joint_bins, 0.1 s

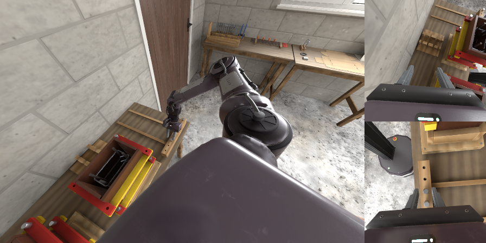R joints 78 59 -121 83 -44 20 10, 419 -320 100, -10 36 -93, 97 26 0, 34. L joints 109 54 -112 62 -68 36 45, 626 368 415, 25 -43 -87, -87 -50 0, 60. Torso joints 839. Base. Camera 104 -57 809, 38 -46 -80, -77 -64 0

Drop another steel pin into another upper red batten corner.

128 129 128 129 128 128 128 78 128 128 128 128 128 128 128 140 128 128 128 128
